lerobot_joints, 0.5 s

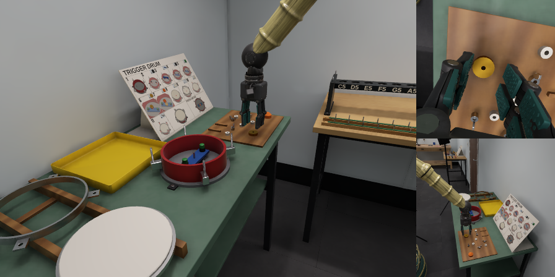R joints 143 13 -5 103 -11 -39 -83, 737 -365 55, 1 0 -100, 99 -17 1, 43. Torso joints 527. Base. Camera 490 482 417, 41 -80 -44, -90 -43 -6
{"j1.pos": 143.4, "j2.pos": 12.9, "j3.pos": -5.0, "j4.pos": 102.8, "j5.pos": -11.0, "j6.pos": -39.4, "j7.pos": -83.5, "grip.pos": 38, "t1.pos": 527.4, "forward.pos": 0.0, "left.pos": 0.0, "turn_left.pos": 0.0}

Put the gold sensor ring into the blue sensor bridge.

{"j1.pos": 140.7, "j2.pos": 13.2, "j3.pos": -4.8, "j4.pos": 103.4, "j5.pos": -11.5, "j6.pos": -36.2, "j7.pos": -83.1, "grip.pos": 38, "t1.pos": 527.4, "forward.pos": 0.0, "left.pos": 0.0, "turn_left.pos": 0.0}
